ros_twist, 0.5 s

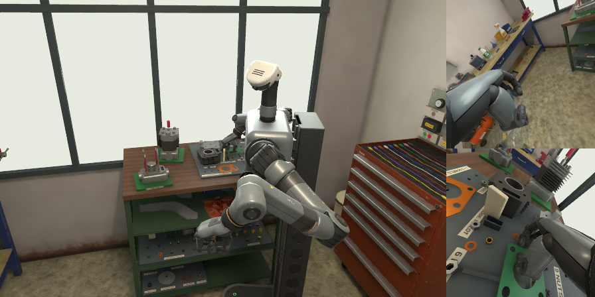R 222 -675 13, -5 9 -99, 99 11 -4, 5, tips 18 30 107, 25 58 109, 6 44 72, -13 40 64. L 220 510 284, 0 0 -100, -98 19 0, 10, tips 18 -28 107, 26 -65 109, 6 -44 75, -13 -40 67. Camera 156 1247 957, 5 -90 -43, -100 -6 2

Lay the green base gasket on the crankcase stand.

right_twist: {linear: {x: 0.000, y: 0.000, z: 0.040}, angular: {x: 0.00, y: 0.00, z: 0.00}}
right_gripper: {position: 0.000}
right_thumb: {thumb_x: 0.002, thumb_y: 0.002, thumb_z: 0.000}
right_index: {index_x: 0.000, index_y: -0.003, index_z: -0.001}
right_middle: {middle_x: 0.000, middle_y: 0.000, middle_z: -0.005}
right_ring: {ring_x: 0.000, ring_y: 0.002, ring_z: -0.003}
left_twist: {linear: {x: 0.000, y: 0.000, z: 0.000}, angular: {x: 0.00, y: 0.00, z: 0.00}}
left_gripper: {position: 0.010}
left_thumb: {thumb_x: 0.000, thumb_y: 0.000, thumb_z: 0.000}
left_index: {index_x: 0.000, index_y: 0.000, index_z: 0.000}
left_middle: {middle_x: 0.000, middle_y: 0.000, middle_z: 0.000}
left_ring: {ring_x: 0.000, ring_y: 0.000, ring_z: 0.000}
